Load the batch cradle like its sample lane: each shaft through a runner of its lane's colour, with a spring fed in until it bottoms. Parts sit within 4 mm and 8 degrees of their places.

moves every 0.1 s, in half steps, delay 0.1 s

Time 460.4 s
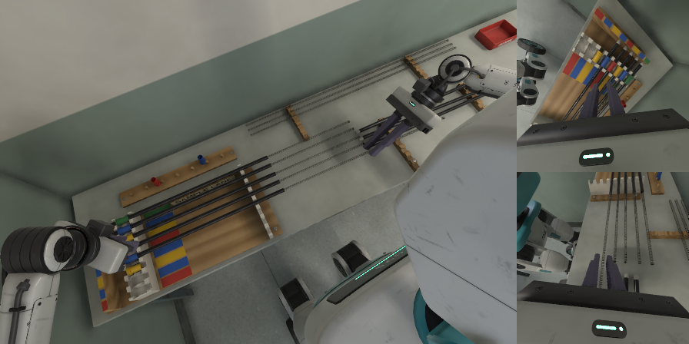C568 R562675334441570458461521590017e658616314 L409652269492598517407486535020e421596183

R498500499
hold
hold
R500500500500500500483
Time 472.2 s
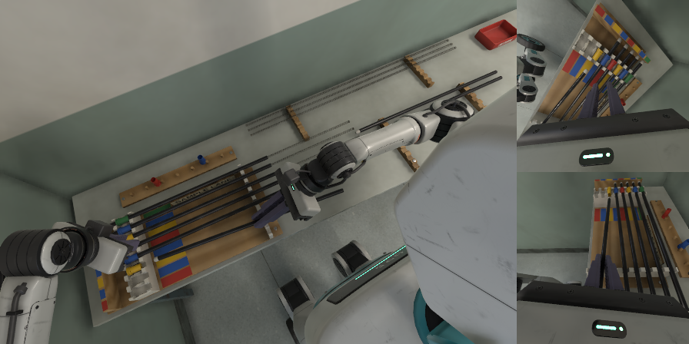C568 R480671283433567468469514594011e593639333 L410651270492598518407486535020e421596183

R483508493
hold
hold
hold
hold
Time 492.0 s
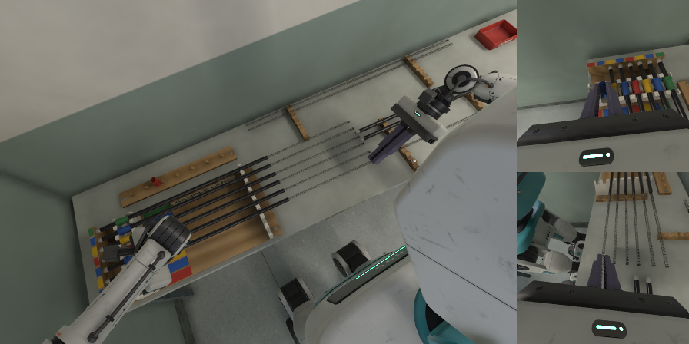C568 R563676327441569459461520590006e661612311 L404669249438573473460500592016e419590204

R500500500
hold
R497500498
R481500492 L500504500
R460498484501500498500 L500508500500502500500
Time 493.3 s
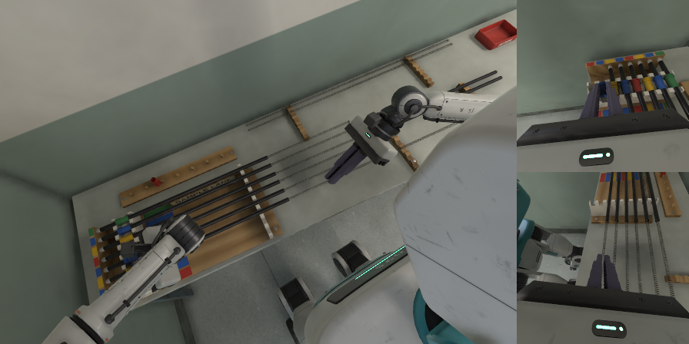C568 R527675311442570459461520590006e637631327 L404672249430565470461500592016e420591213

R414500463 L500508500
R428500467e431516522 L500508500
R449498479
R472498489
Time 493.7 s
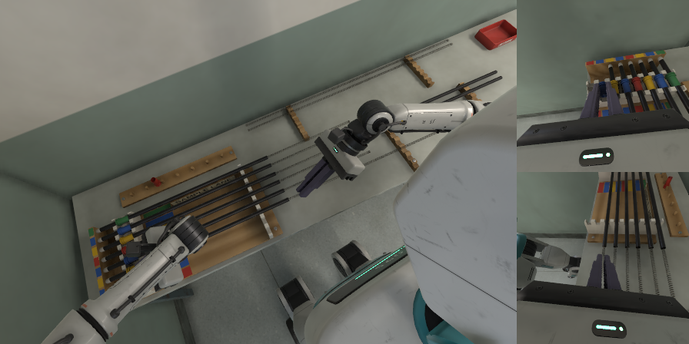C568 R509675303442570459461520590006e622635332 L404674249429564470460500592016e420592214

R487500494
hold
hold
hold
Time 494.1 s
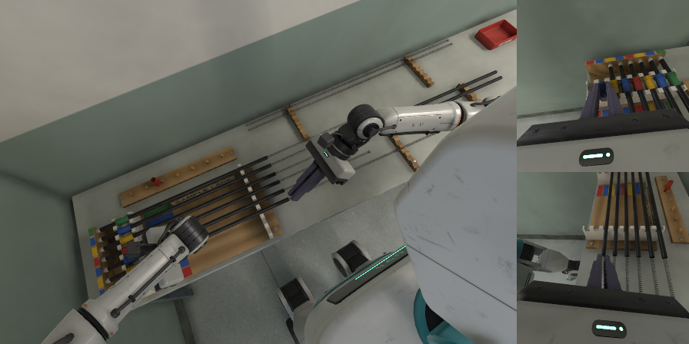C568 R506675302442570459461520590006e620636332 L404674249430564470460500592016e420592214

R502500501500500500511 L500500500500500500510
L500500500500500500504
R500500500
hold
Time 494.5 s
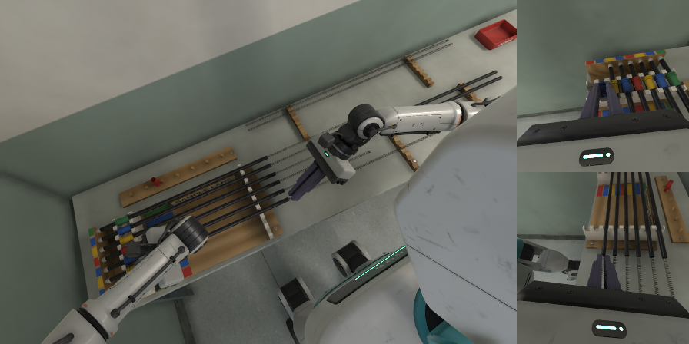C568 R506675302442570459461520590016e620636332 L404674249430564469460500592017e420592214

hold
hold
R511500505 L501488498
R530500513 L500466500
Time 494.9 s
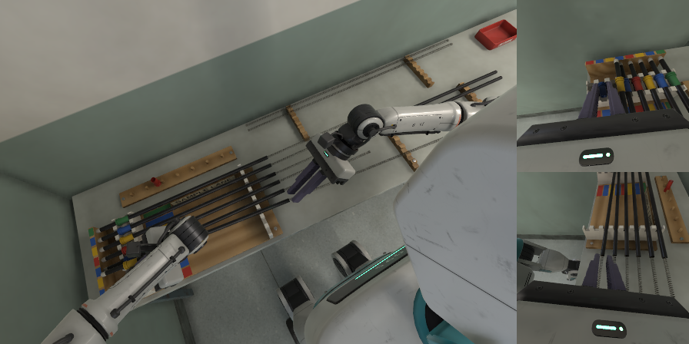C568 R506675302442570459461520590017e621635332 L404674249429564470461500592020e420592213

R554500523 L503452502505496496500
R579500533 L506450506514488490500e501478462
R593500540 L508460510525478480500e501482451
R597500542 L512472518536470474500
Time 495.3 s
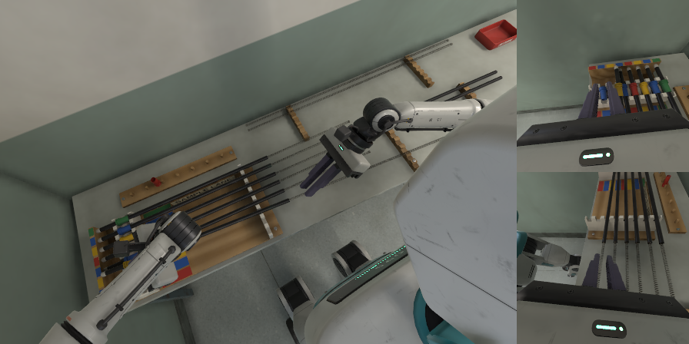C568 R520675308441570459461520590017e637630327 L405664250435571471455495589020e420588205

R595502541 L516478523544466469500
R595502541 L517478525547462464500
R597502542 L516476527547462464500
R596500544 L516476527545464467500
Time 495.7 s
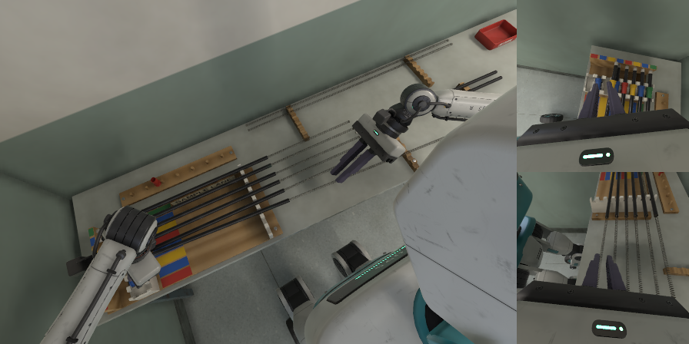C568 R542675317441570459461520590017e654621318 L408658255463592485430483569020e420591190

R589500539 L514478526540468471500
R577502532 L511480524535472475500
R560502525 L510484518529476478500
R538500518 L507486514524482482500
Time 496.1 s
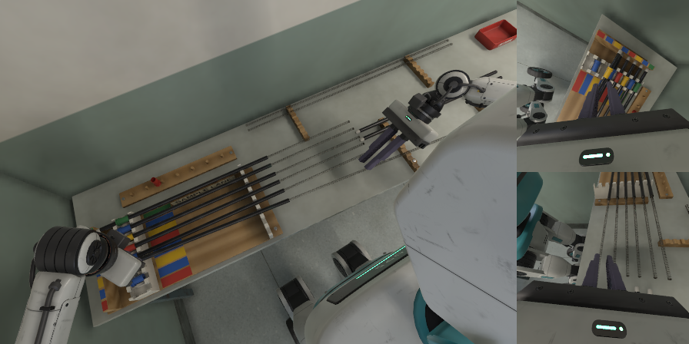C568 R561676325441570459461520590017e661612311 L411654261484599507412483544020e422596180

R519500510 L503490509518488488500
L503494507510492492500
L502496504505496496500
R500502500
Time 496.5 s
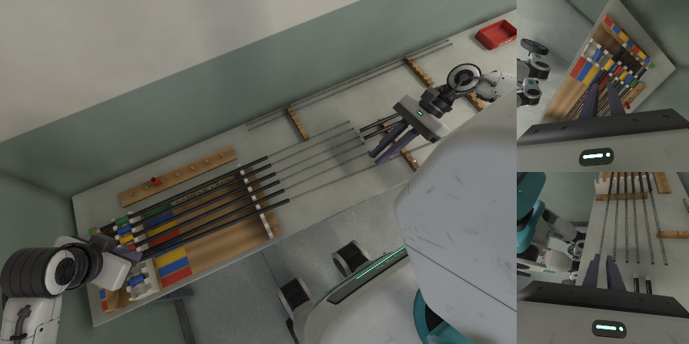C568 R565676327441570459461520590017e662611310 L412651263492598518407486535020e423598177

L500500500
hold
hold
R500500500500500500483
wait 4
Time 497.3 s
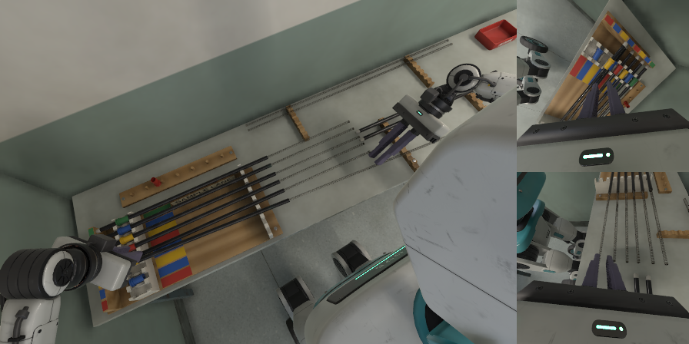C568 R565676327442570459461520590006e662611310 L412651263492598518407486535020e423598177

hold
R489500495
R471500486
R448500478
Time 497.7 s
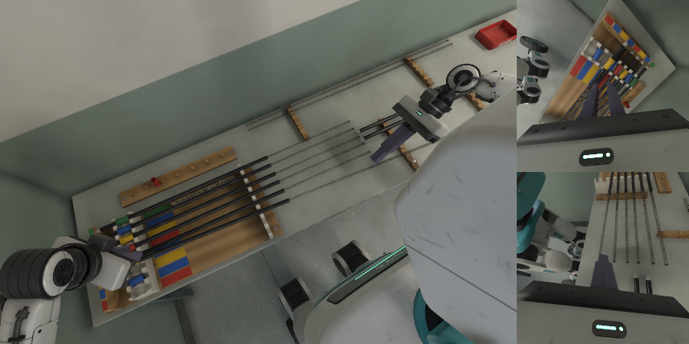C568 R563676326442570459461520590000e661613311 L412651263492598518407486535020e423598177

R424500467
R409498460
R405498459e449542541
R405500459e441540543
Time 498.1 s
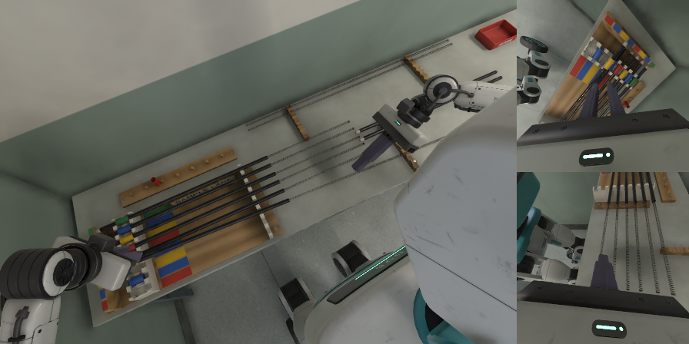C568 R545676319442570459461520590000e652622319 L412651263492598518407486535020e423598177

R405498459
R407498460
R407498460
R414500463
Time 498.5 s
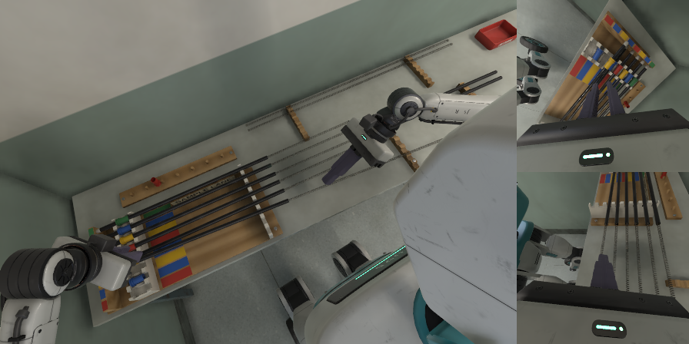C568 R524675310442570459461520590000e635631328 L412651263492598518407486535020e423598177

R428500467
R444500475
R462500485
R477500492
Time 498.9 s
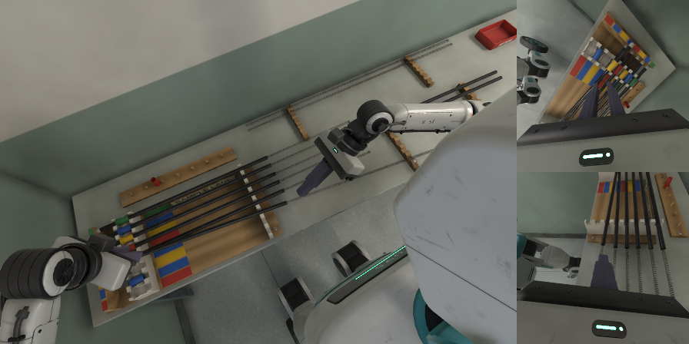C568 R509675303442570459461520590000e623636331 L412651263492598518407486535020e423598177

R484500492
R489500495
hold
hold
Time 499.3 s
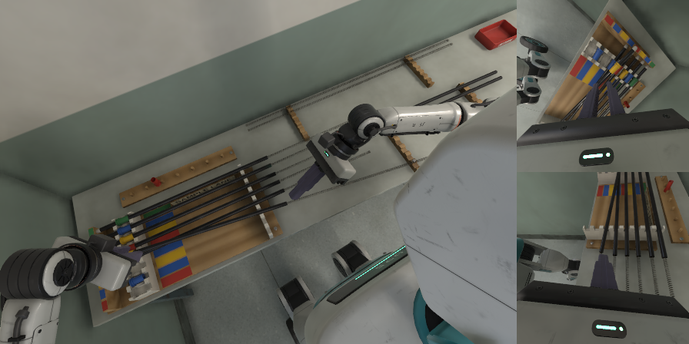C568 R506675302442570459461520590000e620636332 L412651263492598518407486535020e423598177

hold
hold
L497502501495504504506
L494506498489508510500
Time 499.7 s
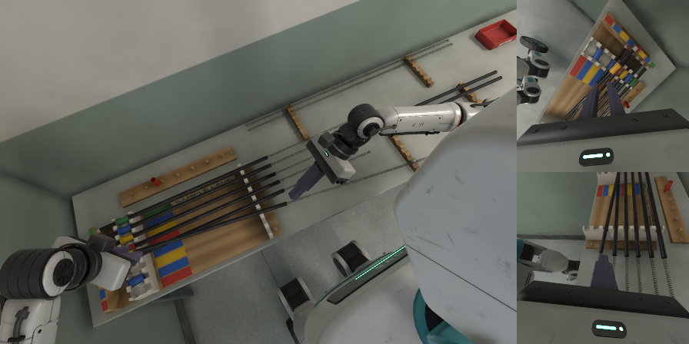C568 R506675302441570459461520590000e620636332 L412652263491598517408486536020e423597178

L491510499481514514500
L487512498475522520500e493466541
L481514500468528527500e492462557
L477514499463530531500e492468564
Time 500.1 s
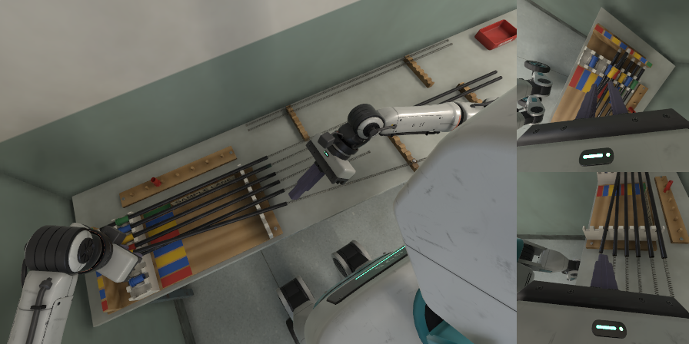C568 R506675302441570459461520590000e620636332 L409654263477597501418480553026e421591187

R500502500 L478516500463532531500e496472569
L478514500463534531500
L478512500462534532500
L477512502462532532500
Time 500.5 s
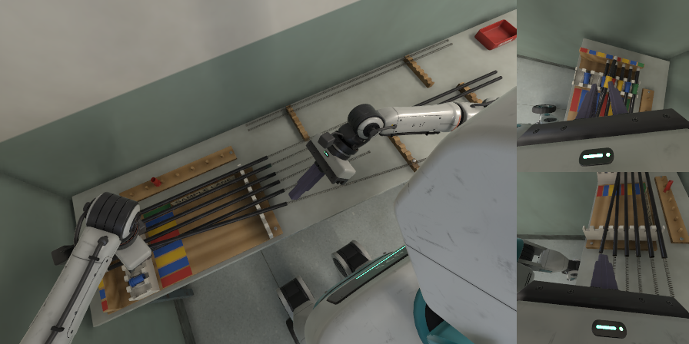C568 R506675302441570459461520590000e620636332 L404657263452586482439482577026e420586202

L478510505464530529500
L481508504468528527500
L483508503472524525500e507494548
L486508503477520521500e509494544
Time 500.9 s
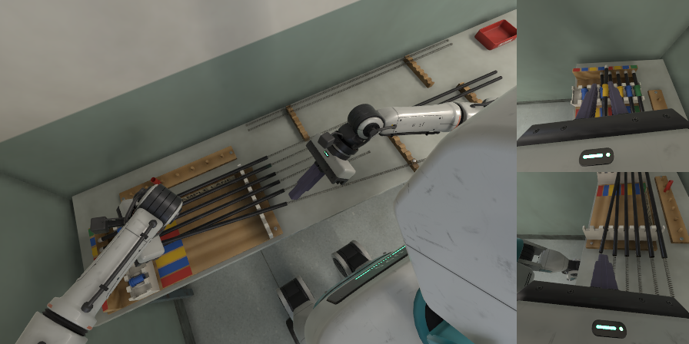C568 R506675302442570459461520590000e620636332 L400659264431568475460493592026e422584215

L491508503481516514500
L493512503487512508500
L496518502494506506500
L498524499
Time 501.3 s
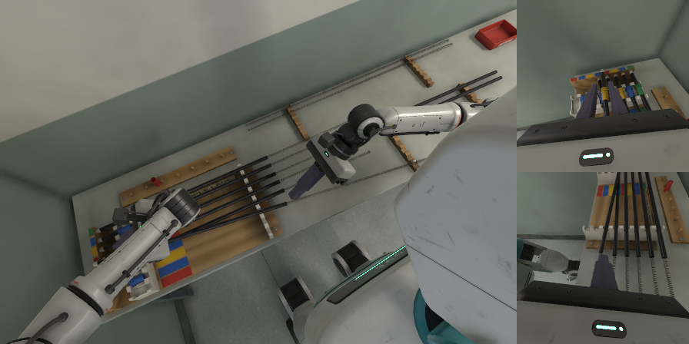C568 R506675302441570459461520590000e620636332 L398662264423559475469500595026e423585221

L500524500
L500524500
L500522500500500500500
L500520500
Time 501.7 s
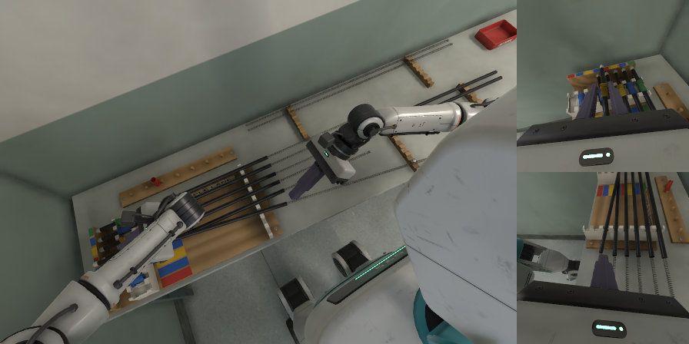C568 R506675302441570459461520590000e620636332 L398667264423559475469500595026e423588223

hold
hold
L500500500
hold
R500500500498500499517 L500500500500500500486
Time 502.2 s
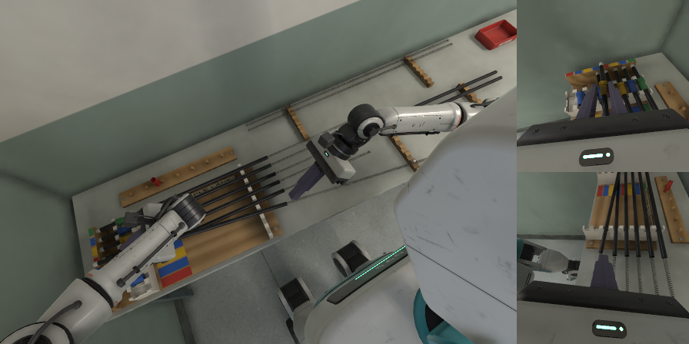C568 R506675302441570459461520590000e620636332 L398669264423559475469500595026e423588224

hold
hold
hold
hold
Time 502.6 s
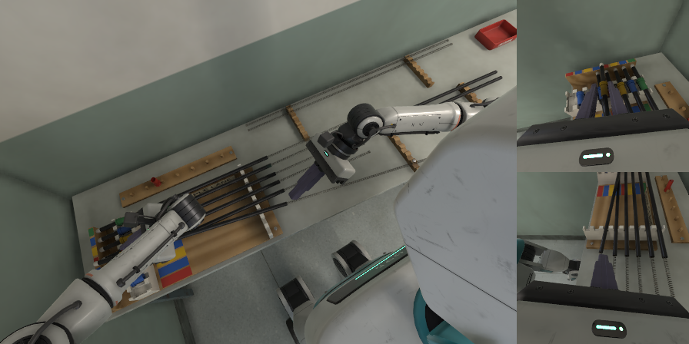C568 R506675302442570459461521590014e620636332 L398669264423559475469500595016e423588224

hold
R499500497
R499486497
R495474497501502503500
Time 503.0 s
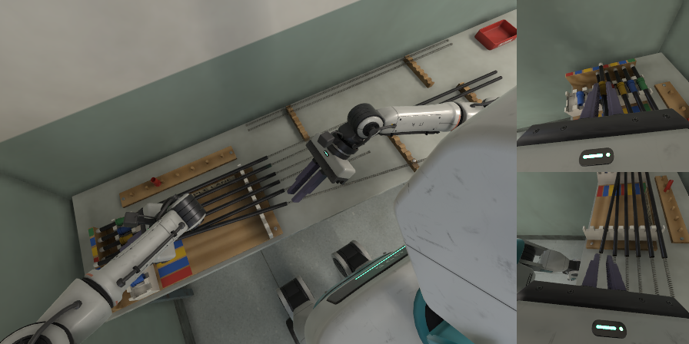C568 R506674301442570458461521590017e620636332 L398669264423559475469500595016e423588224

R479476491499506509500
R464486486498510513500
R455494480496512517500
R454500479496512517500
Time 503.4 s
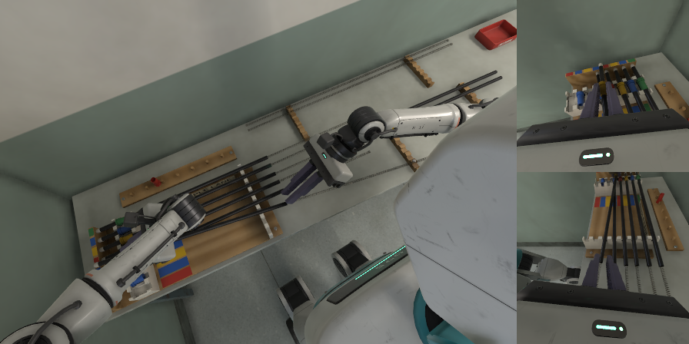C568 R499670299433564462466519592017e618638331 L398669264423559475469500595016e423588224

R466506482498510513500
R481512490499506509500
R493520493
R499522494e505506496
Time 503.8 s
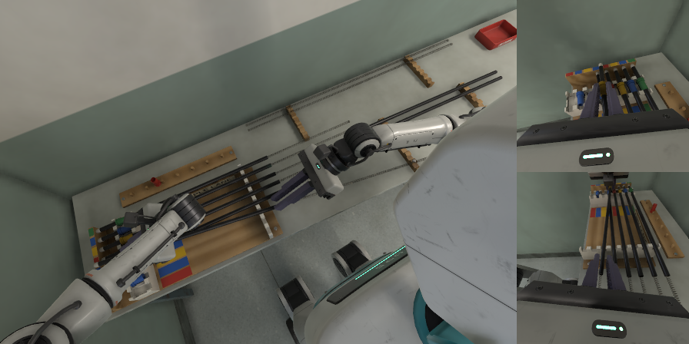C568 R494673296427559464469518593017e617643329 L398669264423559475469500595016e423588224

R502522497e507502497
R501518498
R501510498
hold
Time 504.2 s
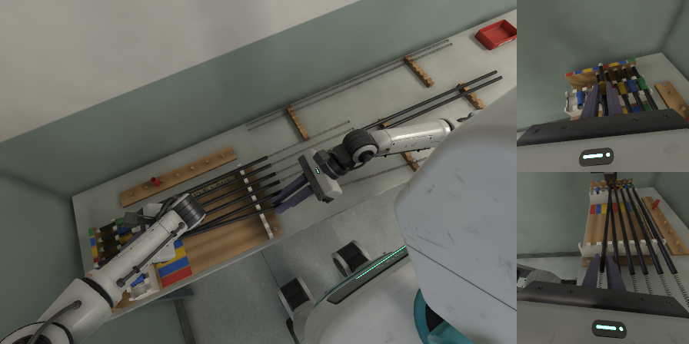C568 R494677295427558464469518593017e618643329 L398669264423559475469500595016e423588224

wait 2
R500500500500500500483
hold
R505494503 L500498500501500498500
R511488505501500498500
R514486504501498498500 L501496496499498497500
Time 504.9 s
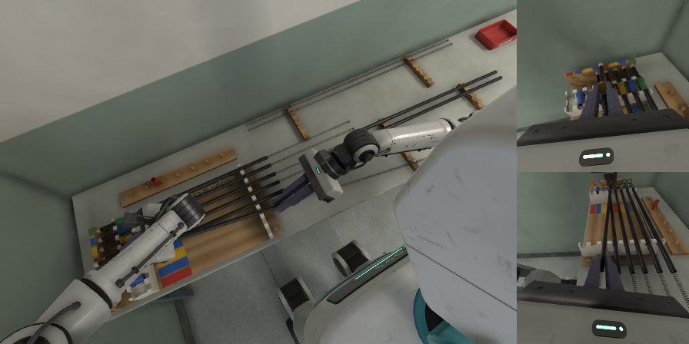C568 R496676296427559465469518593011e619642329 L398669264424560475469500595016e422588223

R513488506501496498500 L504496491499496497500
R508492505501494498500 L507496483501494498500
R504496505501492498500 L511498476503492499500
R501500506500492500500 L512502474501492498500
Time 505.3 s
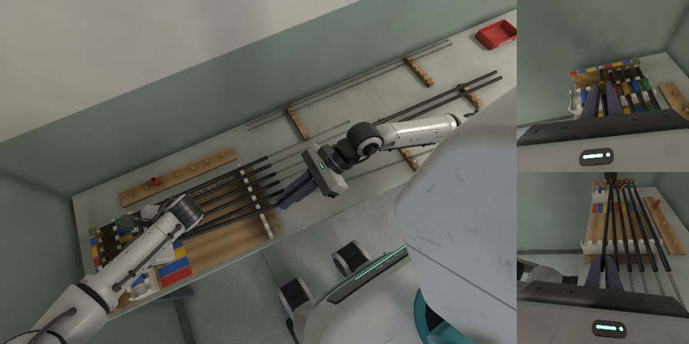C568 R498674297430560462465517592011e619640330 L399668261426561473465500594016e422588221

R498500506500492500500 L510504473500490500500
R499500504501494498500 L509506479500492500500
R499500502501496498500 L506506487
L502504494500498500500
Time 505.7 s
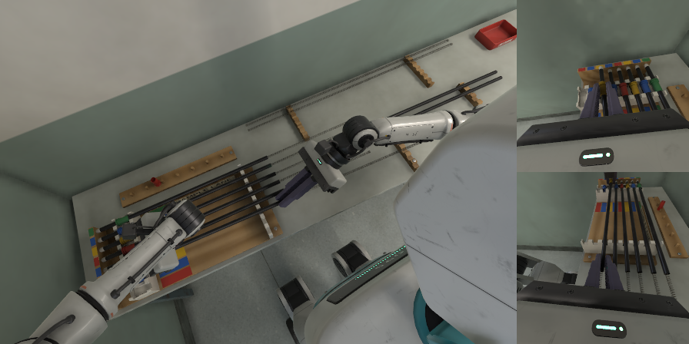C568 R497674298432561458460517590011e618640331 L401669256428562469461500592016e421589219

hold
hold
hold
hold
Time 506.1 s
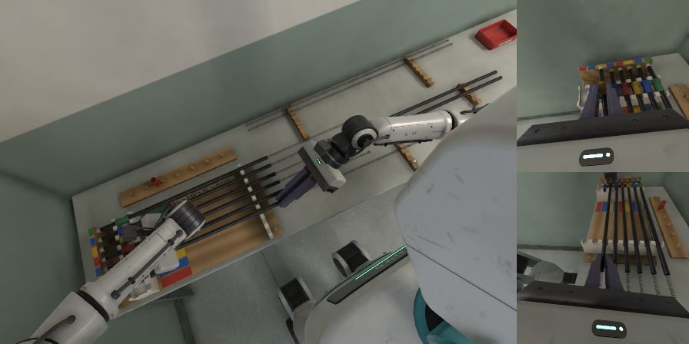C568 R497674298432561458460517590011e618640331 L401669256428562469460500592016e421589219

R502502501 L500504500501500498500
R502504501501500498500 L500508500
R500504500 L500512500501500498500
R500504500501500498500 L502514501499500497500
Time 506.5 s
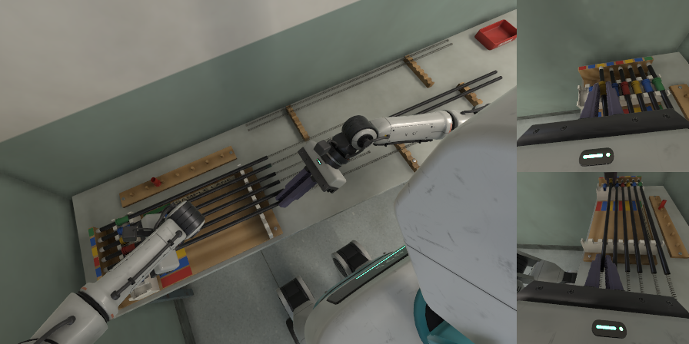C568 R498675298433562459460517590011e618640331 L401671256428562469460500592016e421590219

R500504500501500498500 L500512500499500497500
R500504500 L500510500501500498500
R500504500499500497500 L500510500501500498500
L500508500501500498500
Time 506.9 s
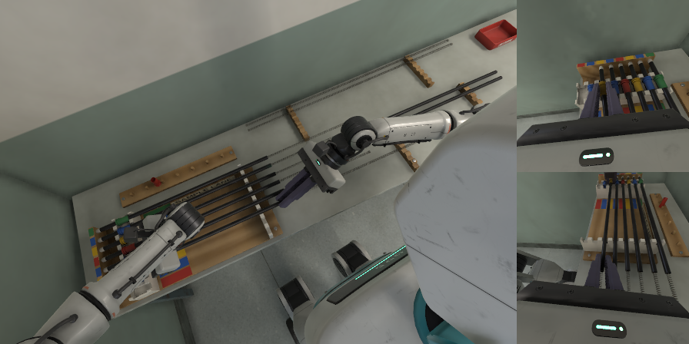C568 R498676298434563459461517590011e617640331 L401674256429564469460500592016e421591219

R500502500 L500504500
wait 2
L500502500500500500510
L500502500500500500503
R497500498 L500488500
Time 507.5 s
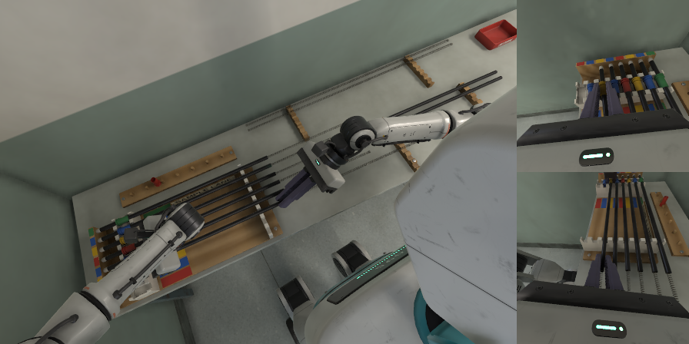C568 R498676298434563459461518590011e617640331 L401674256430564469460500592016e421591219

R492500497 L500466500e502478489
R492500497 L502452501505496496500
R492500497 L506452502514488490500
L511460505526480481500
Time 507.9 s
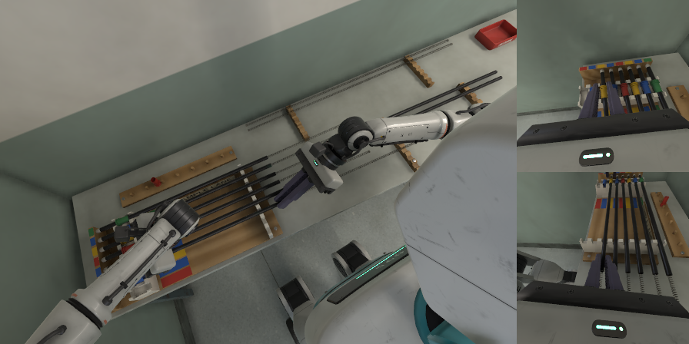C568 R496676297434563459461518590011e615640331 L402665256433568470456497590019e421587214

L516472508538470472500
L521478509544464466500
L523478513546464466500
L522478514546464466500
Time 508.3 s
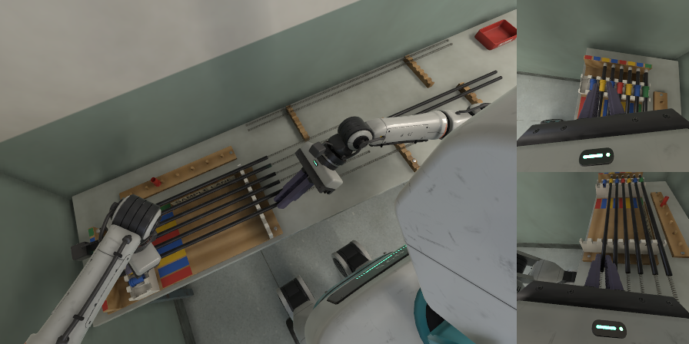C568 R496676297434563459461518590011e615640331 L407659258459589482433484572019e420588197

L519476515545464467500
L517478514541466470500
L516480513536472474500
L511482512529478478500
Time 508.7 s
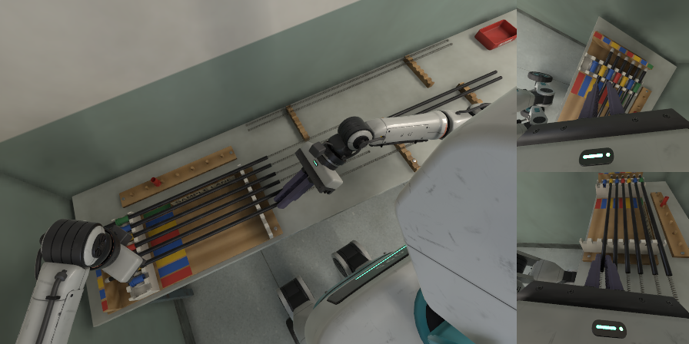C568 R496676297434563459461518590011e615640331 L411654261483598505413482547019e421594183

L508486510523482484500
L506490506516486487500
L505494503510492492500
L502498501505496496500
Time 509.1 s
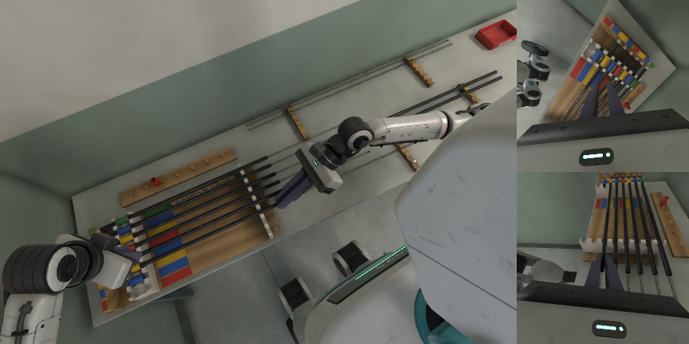C568 R496676297434563459461518590011e615640331 L412651263492598517407486535019e423597177

L502500501
hold
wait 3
R497502498502500501510
R497502498502500501506
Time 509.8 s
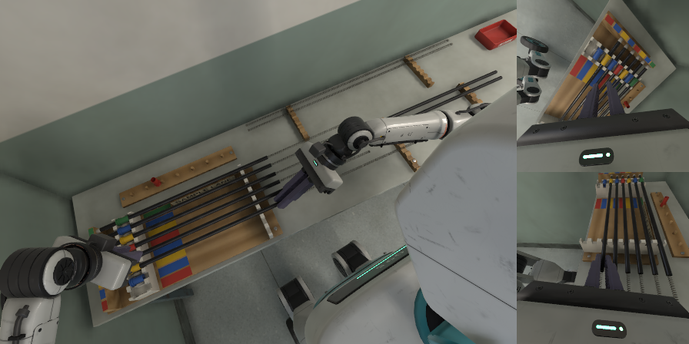C568 R496676297434563459461518590011e615640331 L413651263492598518407486534019e423598177

R497502498500500500500
hold
R498500499
hold
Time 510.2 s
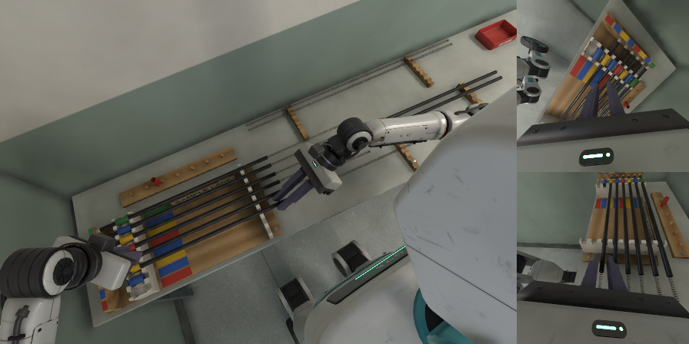C568 R496676297434563459461517590017e615641331 L412652263492598518407486534019e423598177

R509498504
R524500511
R546500521
R567502529
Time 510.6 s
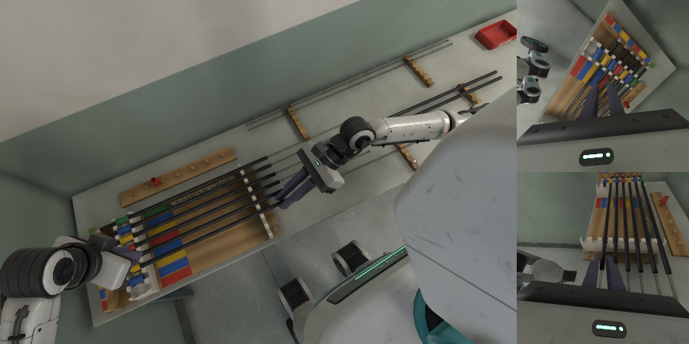C568 R500676299434563459461517590017e621639330 L412652263492598518407486534019e423598177

R581502534
R584502536
R586502537
R586502537
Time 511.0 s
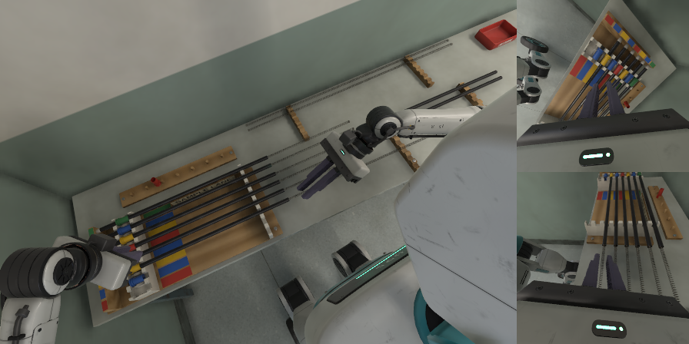C568 R518676306434563460461517590017e639633325 L412651263492598518407487534019e423598177

R586502537
R584502536
R576502533
R563502527
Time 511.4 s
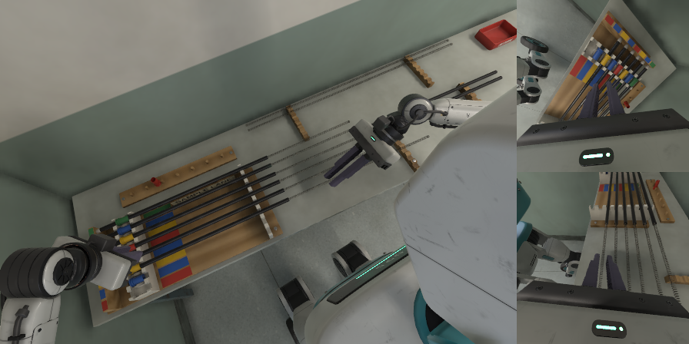C568 R536677315434563460461517590017e653624317 L412651263492598518407487534019e423598177

R546502521
R531500515
R517500507
hold
